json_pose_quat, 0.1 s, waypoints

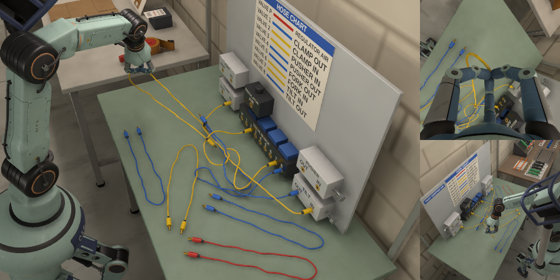R 253 424 279, -4 40 -91, 85 50 18, 2, tips 0 -7 134, 8 5 134, -9 3 134. Base. Camera 485 -798 1105, 1 72 -70, 100 -2 0
{"arm": {"position": [0.253, 0.424, 0.279], "rotation": [0.116, -0.471, -0.858, -0.171], "gripper": 0.002, "thumb": [0.000, -0.007, 0.134], "index": [0.008, 0.005, 0.134], "middle": [-0.009, 0.003, 0.134]}, "base": [0.000, 0.000, 0.000]}

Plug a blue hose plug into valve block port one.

{"arm": {"position": [0.249, 0.434, 0.281], "rotation": [0.118, -0.470, -0.857, -0.175], "gripper": 0.000, "thumb": [0.000, -0.003, 0.130], "index": [0.002, 0.001, 0.130], "middle": [-0.004, 0.003, 0.130]}}
